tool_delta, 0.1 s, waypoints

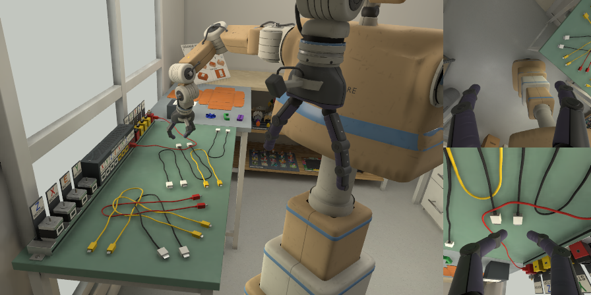R -148 526 1244, -17 90 41, -93 -1 -37, 33, tips 0 -25 146, 0 25 146. L 137 220 449, 0 100 0, -58 0 81, 126, tips 0 75 146, 0 -74 147. Base. Camera 583, 2 42 91, 100 -5 0

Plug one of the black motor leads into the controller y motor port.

R509500517500500500499t500501500i500500500 L500500500500500500500 B500501501
